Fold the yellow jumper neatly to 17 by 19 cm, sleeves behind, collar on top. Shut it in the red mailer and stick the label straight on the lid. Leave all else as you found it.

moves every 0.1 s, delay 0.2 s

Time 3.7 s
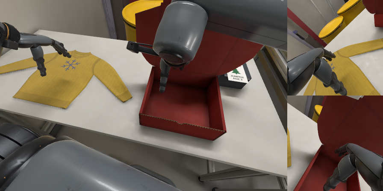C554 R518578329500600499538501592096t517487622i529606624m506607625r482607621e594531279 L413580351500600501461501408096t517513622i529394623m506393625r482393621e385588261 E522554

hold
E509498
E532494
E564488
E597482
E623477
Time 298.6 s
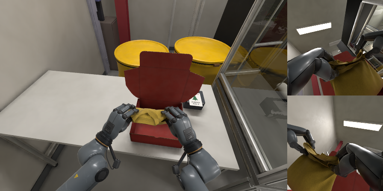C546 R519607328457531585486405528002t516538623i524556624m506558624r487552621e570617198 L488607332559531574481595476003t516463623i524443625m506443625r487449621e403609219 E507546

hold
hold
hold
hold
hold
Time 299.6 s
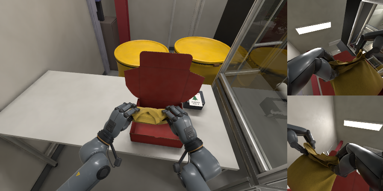C546 R521607331457533584485405529002t516538623i524556624m506558624r487552621e571618200 L490607334559533574480595475003t516463623i524443625m506443625r487449621e405612221 E507546

R510500511497501499500 L510500513498501502500
R511500513497501499500 L510500514498501502500
R511501513497501498500 L511501514498501502500
R510501514497501498500 L511501515497501502500
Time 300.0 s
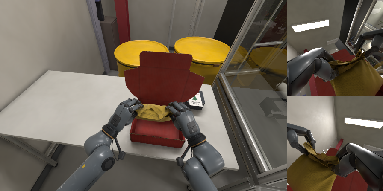C546 R525607336459536583484407533002t516538623i524556624m506558624r487552621e574619204 L494607339559536572476593472003t516463623i524443625m506443625r487449621e411616225 E507546

R510501514497501499500 L510501515497501502500
R510501514497501499500 L509501516497501502500
R509501514497502498500 L508501516497501503500
R508502515497502498500 L508502515497501503500
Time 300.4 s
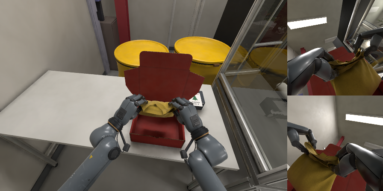C546 R530608342461541582483409537002t516538623i524556624m506558624r487552621e577619210 L499608346560541569473591469003t516463623i524443625m506443625r487449621e417621231 E507546

R506502515496501498500 L506502515497501502500
R505502515496501498500 L504503516497501503500
R504503515496501498500 L503504515497500503500
R502505514496501498500 L503506514496500503500
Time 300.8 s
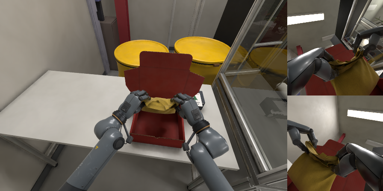C546 R533609348463547581481412543002t516538623i524556624m506558624r487552621e579620216 L502609353559547566469588465003t516463623i524443625m506443625r487449621e421623238 E507546

R502508513495500497500 L503507514496500504500
R502510513495500497500 L502509513496500504500
R503511512495500498500 L502512512496500504500
R502513511495500498500 L502513511496500503500
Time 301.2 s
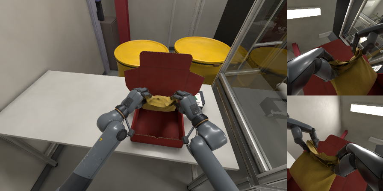C546 R534613354466553577478415549002t516538623i524556624m506558624r487552621e581620222 L503613359556553563464584460003t516463623i524443625m506443625r487449621e425624243 E507546

R502513511496500498500 L501514510496500503500
R501514510496500498500 L501514510497500503500
R501514509496500498500 L501514509497500503500
R501512508497500498500 L501513508497500503500
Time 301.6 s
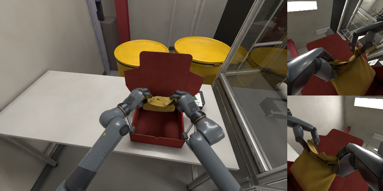C546 R535619359467559574476419554002t516538623i524556624m506558624r487552621e583620227 L504619364554559560461581456003t516463623i524443625m506443625r487449621e427624247 E507546

R501511506497500499500 L501511506498500503500
R501510505497500499500 L501509505498500502500
R501508504498500499500 L501508504e507501502
R501504503 L500504502499500501500e506501500
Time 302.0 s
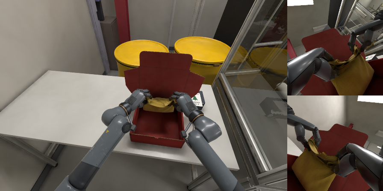C546 R535624362468563571474423558002t516538623i524556624m506558624r487552621e583620230 L504624366552563557458577453003t516463623i524443625m506443625r487449621e428624250 E507546

L500502500e503501499
hold
hold
hold
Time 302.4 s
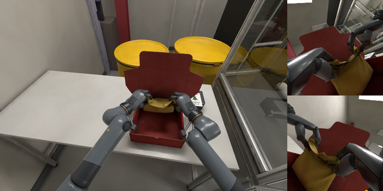C546 R535625362468564570474423558002t516538623i524556624m506558624r487552621e584620231 L504626367551564557457576452003t516463623i524443625m506443625r487449621e429625250 E507546

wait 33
R500501500 L500500501
R500503501499500499500 L500502502
R500504501 L500504502
R500505502499500500500 L500505502499500501500
R500505502499501500500 L500505502
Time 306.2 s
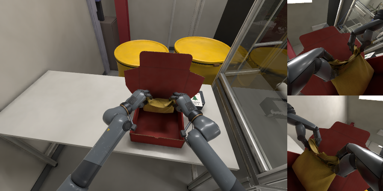C546 R535626363469565570473424559002t516538623i524556624m506558624r487552621e584620232 L504626368551564557457576452003t516463623i524443625m506443625r487449621e429625251 E507546

R500505501499501499500 L500505502499500501500
R501505501499500499500 L500505502
R500505501498500499500 L500505502499500501500
R500505501 L500505501
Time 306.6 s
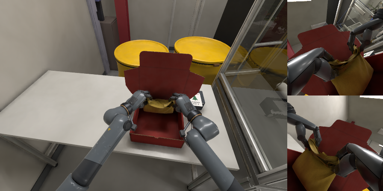C546 R535629363470566569473425560002t516538623i524556624m506558624r487552621e583620232 L505629369550566556456575451003t516463623i524443625m506443625r487449621e430625252 E507546

R500505501 L500505501499500501500
R500505500499500500500 L499505501
R500505500498500499500 L499505501499501501500
R500506500498501499500 L500505500
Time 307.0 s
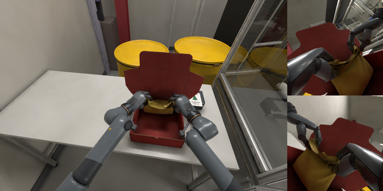C546 R535631364470567568473426561002t516538623i524556624m506558624r487552621e582620233 L505631369549567555455574450003t516463623i524443625m506443625r487449621e430625252 E507546

R500505500 L500505500499500501500
R500505500499500499500 L500505500499500501500
R500504499498500499500 L500505499498500501500
R500505498497500499500 L500505498498500502500
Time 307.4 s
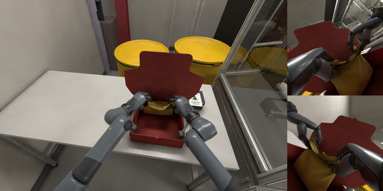C546 R535634364471569567473427563002t516538623i524556624m506558624r487552621e582620233 L505633369549569554454573449003t516463623i524443625m506443625r487449621e429624253 E507546

R499505497498500499500 L499504497498500502500
R499503496498500499500 L499503496
R499502495498500499500 L499503495499500501500
R499501495498500499500 L499502495498500502500
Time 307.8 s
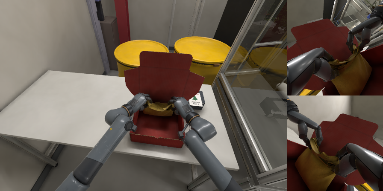C546 R535636363472571564472430566002t516538623i524556624m506558624r487552621e582620232 L504636368547571552452570447003t516463623i524443625m506443625r487449621e430625252 E507546

R500502495 L499501495
R500502495499500499500 L499502495499500501500
R499502495498500499500 L499502495499500501500
R499502495 L499502495499500501500
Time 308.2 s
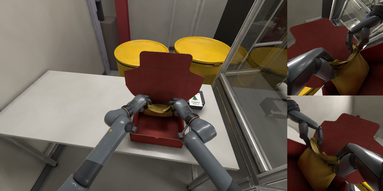C546 R535637361473573563471432567002t516538623i524556624m506558624r487552621e582620231 L504637366546573550451568446003t516463623i524443625m506443625r487449621e430625250 E507546

R499502495498500499500 L499502495499500501500
R499502495 L500502495498500502500
R499502495498500499500 L500502495
R499503495498500499500 L499503495498500501500
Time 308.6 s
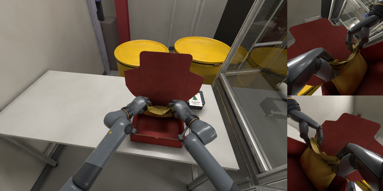C546 R534638359474575561470434569002t516538623i524556624m506558624r487552621e583620229 L504638364545574549450567445003t516463623i524443625m506443625r487449621e431625248 E507546

R499503495498500499500 L499503495498500502500
R499503495497500499500 L499503495498500502500
R499503495497500499500 L499503495498500502500e497499499
R499503496497500499500 L500503496498500502500
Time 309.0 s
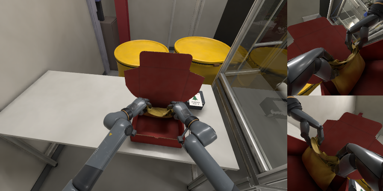C546 R534639357475577559470436571002t516538623i524556624m506558624r487552621e583620228 L503639362543577547448564443003t516463623i524443625m506443625r487449621e432625246 E507546

R499503496497500499500 L499503496498500502500
R499503496497500499500 L499503495498500502500
R500503496498500498500 L500503495498500502500e496500500
R500503496498500498500 L500503496498500502500
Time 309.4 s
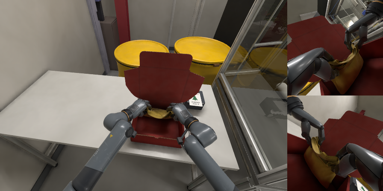C546 R533641355476580555469440574002t516538623i524556624m506558624r487552621e583620228 L503641360541580545447561441003t516463623i524443625m506443625r487449621e431625245 E507546

R499504496497500499500 L499503496498500502500
R499503496497500499500 L499503496497500502500
R499503496497500499500 L500504496497501502500
R499504496497500499500 L500504496498500502500
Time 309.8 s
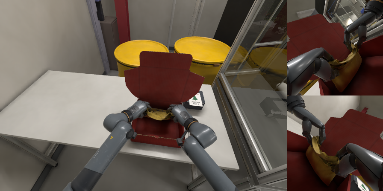C546 R533642353478582552468443576002t516538623i524556624m506558624r487552621e584619227 L503642358539582542445557439003t516463623i524443625m506443625r487449621e430625245 E507546

R499504496497500499500 L499503496498500502500
R499503496497500498500 L499504496498500502500
R499503496 L500504496498500502500
R499504497498500499500 L500504496498500502500
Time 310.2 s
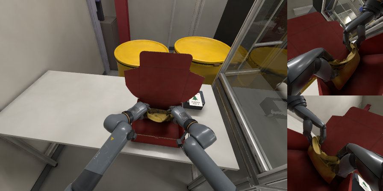C546 R533644351479585548467447578002t516538623i524556624m506558624r487552621e584619227 L503644356536585539443553437003t516463623i524443625m506443625r487449621e430625245 E507546

R499504497497500499500 L500504497498500503500
R500504497497500499500 L500504497497500503500e496499503
R500504497497500499500 L500504497497500502500e493498503
R499505497497500498500 L499504497498500502500e495499502
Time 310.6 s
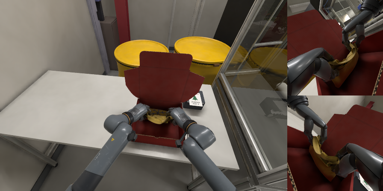C546 R532646349481587545466451580002t516538623i524556624m506558624r487552621e585619227 L503646355533587537441550436003t516463623i524443625m506443625r487449621e431625245 E507546

R499504497497500498500 L499504497498500502500e496500501
R499504497497500499500 L500504497498500502500e497500502
R499504497497500499500 L500504497498500502500e498499501
R499505497497500499500 L499505497497500502500i499512495
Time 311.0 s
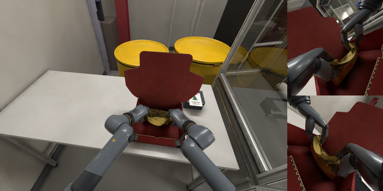C546 R532648348483589542465455582002t516538623i524556624m506557624r487552621e585619227 L502647353531589534440546434003t515463623i524443625m506443625r487449621e429625245 E507546

R500505497497500499500 L499505497497500502500
R500505497497500498500 L500505497498500502500
R499504497497500498500 L500505497498500502500
R499504498497500499500 L500505497498500502500
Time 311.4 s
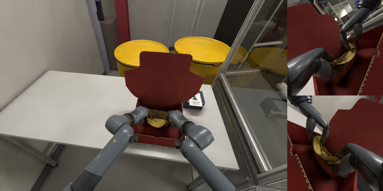C546 R532650347484591538465459584002t516538623i524556624m506557624r487552621e585619228 L502650352528591531439541433003t515463623i524443625m506443625r487449621e429625245 E507546

R499504498498499499500 L500504497498500502500
R500505497498500499500 L500504498498501502500
R500505498497500499500 L500504498498501502500
R499503499
